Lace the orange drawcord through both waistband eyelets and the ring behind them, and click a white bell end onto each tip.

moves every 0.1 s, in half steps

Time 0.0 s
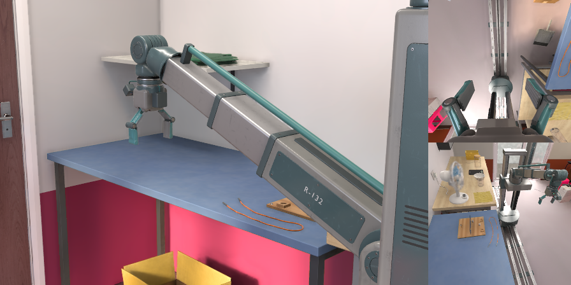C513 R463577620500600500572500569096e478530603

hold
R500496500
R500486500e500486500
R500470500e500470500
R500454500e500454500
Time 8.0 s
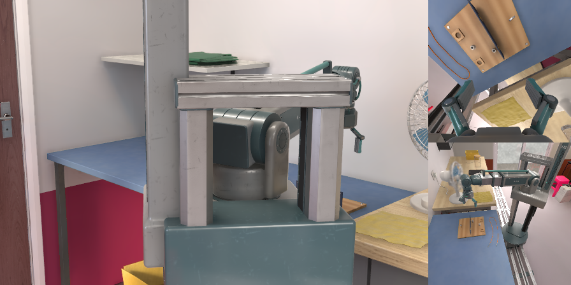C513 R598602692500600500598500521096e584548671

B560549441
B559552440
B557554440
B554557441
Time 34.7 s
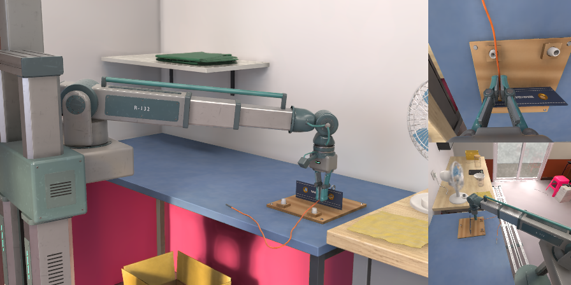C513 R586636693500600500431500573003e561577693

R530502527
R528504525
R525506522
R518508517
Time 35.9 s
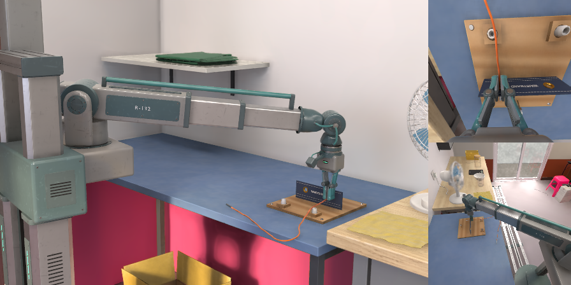C513 R592637698500600500431500573003e567578698

R500500500500500500537
hold
hold
hold
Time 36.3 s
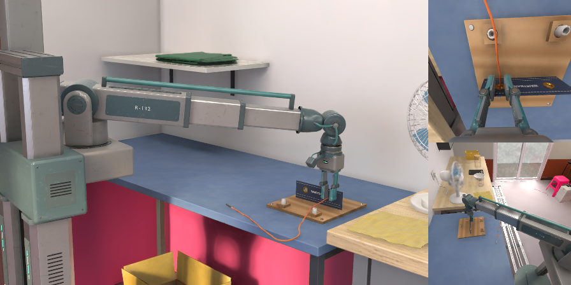C513 R592637698500600500431500573024e567578698

hold
hold
R500498500
R500488498
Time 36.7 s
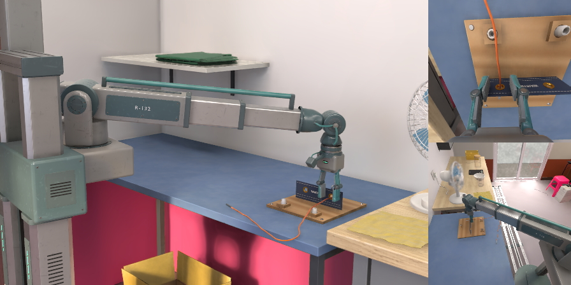C513 R592637698500600500431500573040e567578698

R498476498
R497460496
R498452498
R505454505
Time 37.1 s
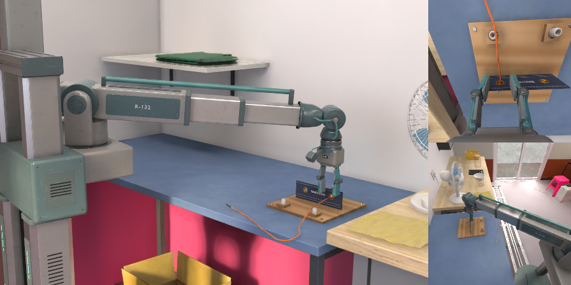C513 R592631698500600500431500573040e567573698

R513466514500500500506
R526482525
R533494530
R532502528
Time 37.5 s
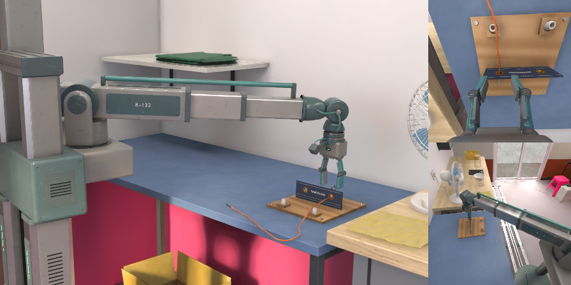C513 R595627701500600500431500573046e570569701

R525504522
R513502514
hold
hold
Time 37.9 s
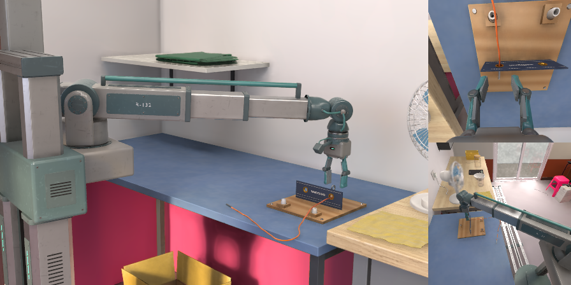C513 R598628704500600500431500573046e573570703

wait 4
R502506500500506500476
R502512502500512500500
R504526501500518500500
R504538501500520500500
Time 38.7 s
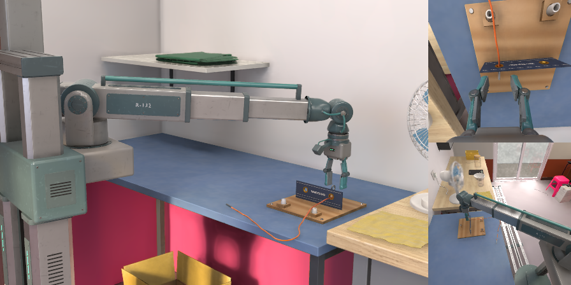C513 R599629704500600500435500576039e574571703

R502548500500516500500
R500552500
R500546498
R500534498
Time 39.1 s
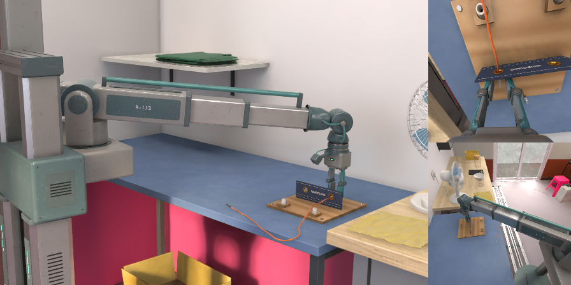C513 R599637704500600500441500581022e574578703

hold
hold
hold
R500500500500500500478
hold
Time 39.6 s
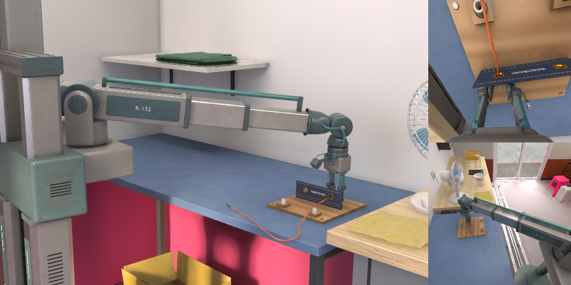C513 R599640704500600500441500581022e574580703

hold
hold
hold
hold
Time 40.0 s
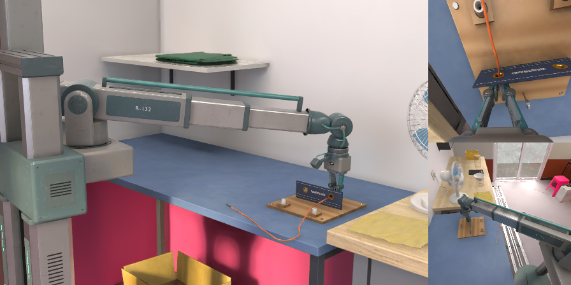C513 R599640704500600500441500581004e574580703

hold
hold
R503500505498496502500
R509500513495494507500
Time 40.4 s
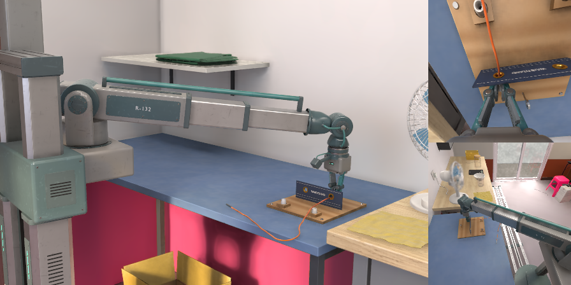C513 R599640704499600500440500580004e574580703

R519504523488488513500
R527506531484484520500
R532510536480480522500
R532512536480480522500
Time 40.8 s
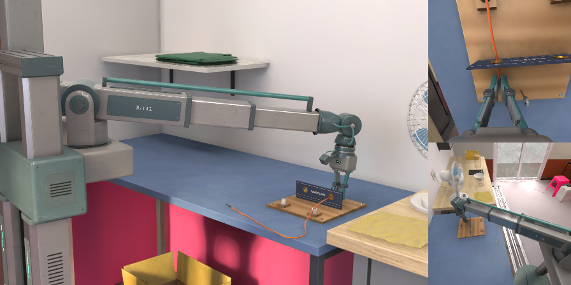C513 R603641709489599490433500574004e583581711

R526512529483484518500
R519510523488488513538
R511506512493492507500
hold
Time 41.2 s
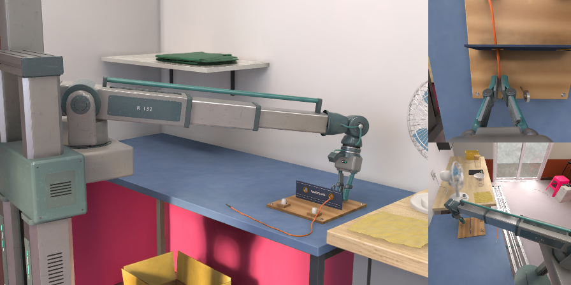C513 R606642713483597483428500569010e591584719

hold
R500500500
hold
hold
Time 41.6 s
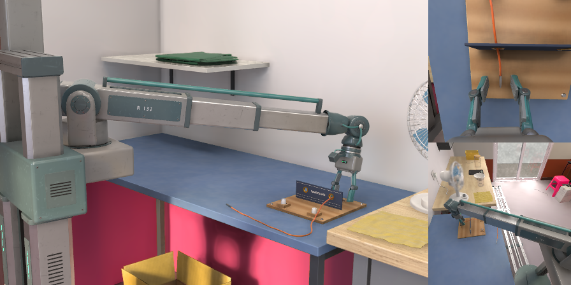C513 R606642713483597482428500569044e591584720

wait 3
R497492496500498500500
R492484491502496500500
R485468485502490498500
R480458480504486497500
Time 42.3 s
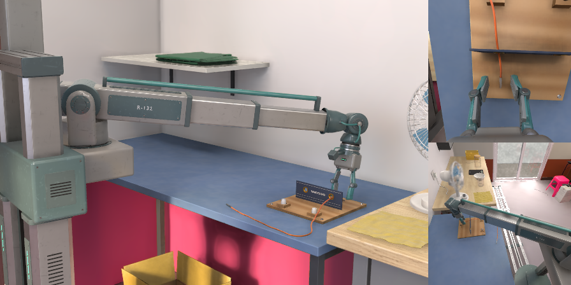C513 R605640712484597483426500567044e590582719

R482458481504486497500
R485468485502488498500
R492482491
hold
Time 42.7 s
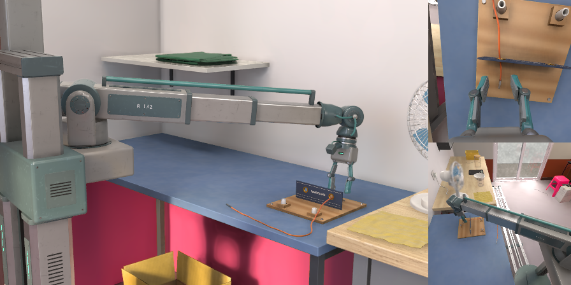C513 R603634709486598483421500562044e585577716

hold
hold
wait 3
R498502498495504505476
R495506497490506510500
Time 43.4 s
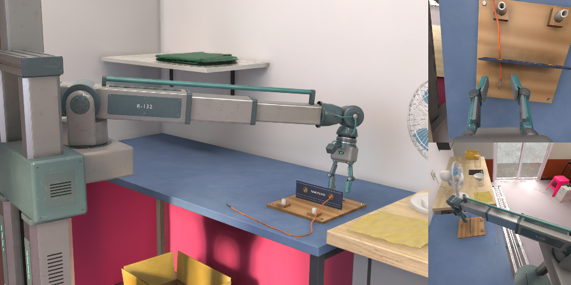C513 R602634709486597482422500562044e586577716

R493516495484508513500
R491526494482508514500
R491530494486506511500
R493526493
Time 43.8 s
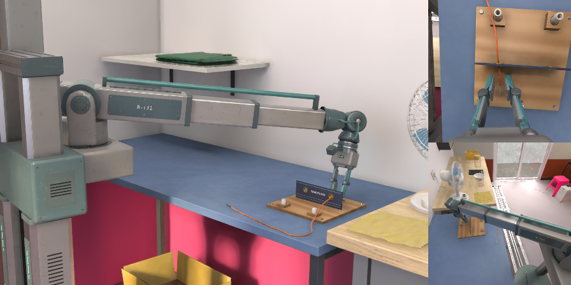C513 R601638708477594474424500566020e589581719

R495518495
hold
hold
R500500500500500500480
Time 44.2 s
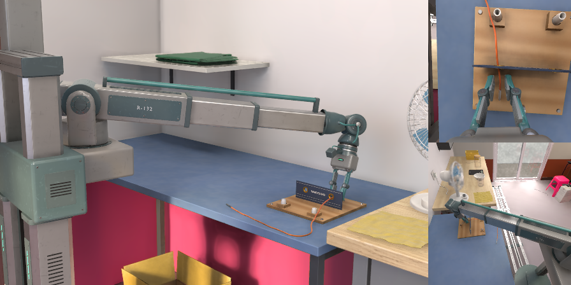C513 R600640707477594473425500566020e589584719

hold
hold
hold
hold
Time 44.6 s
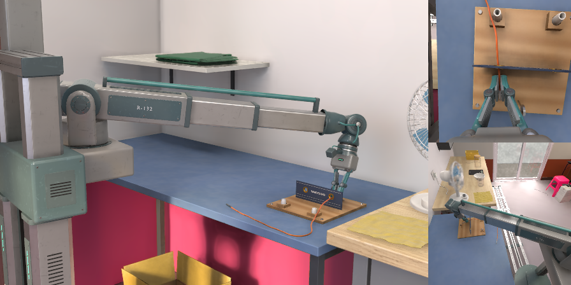C513 R600640707477593473425500566002e589584719

hold
hold
hold
R502498502502492500500
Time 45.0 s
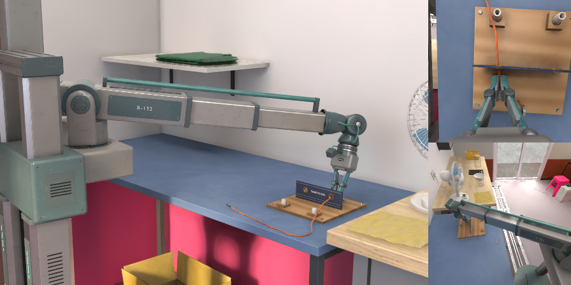C513 R601640707477594473425500566002e589584719

R504496501504482497500
R509494502507470494500
R509492502507462494500
R511492504509456494500
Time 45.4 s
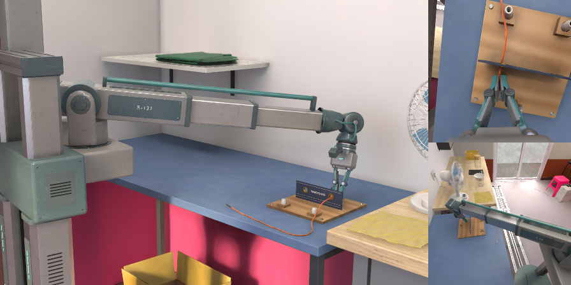C513 R602639708483595473415500552002e587582720

R511490504509454496500
R513492503511454496500
R513492502511454496500
R513494502511456496500
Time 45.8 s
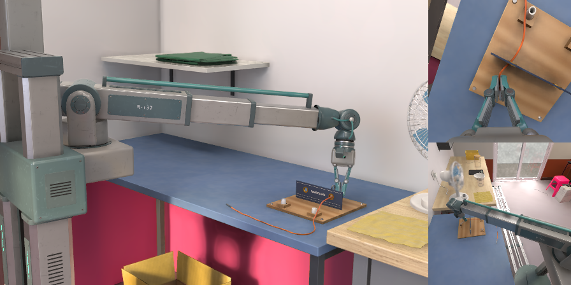C513 R604637708492597476405500531002e584580719

R511494502509456496500
R513494503510456498500
R511494504512454498500
R513494503512454500500
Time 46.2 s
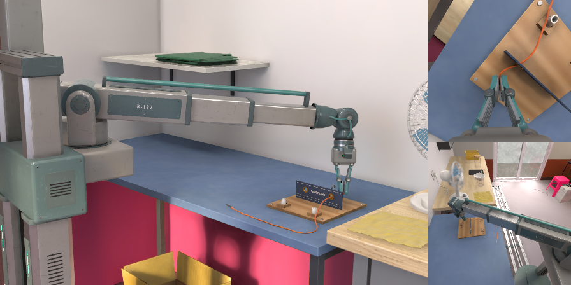C513 R606636709499598480400500505002e581578717

R513496503512454500500
R513496503511456502500
R513498505511456502500
R513498505511456502500
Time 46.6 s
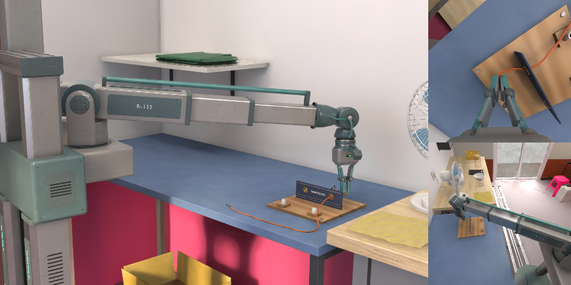C513 R608636709503599488403500476002e581577714

R513498505511454504500
R513498505511454504500
R514500507511454504500
R514500507509456504500
